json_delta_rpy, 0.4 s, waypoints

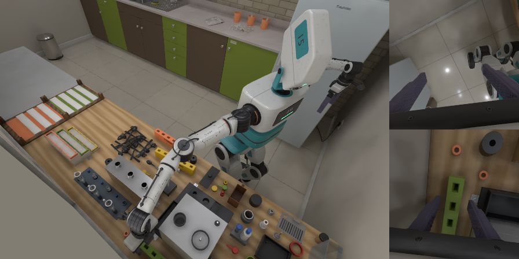R 168 -844 70, 3 -10 -99, -30 95 -10, 62. L 200 380 263, 0 0 -100, 0 -100 0, 128. Base. Camera 418 -813 1016, -52 42 -75, 60 80 4

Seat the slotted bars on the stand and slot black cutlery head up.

{"right": {"position": {"x": -0.5, "y": 0.1, "z": -16.1}, "rotation": {"roll": -0.1, "pitch": -0.1, "yaw": 0.0}}}
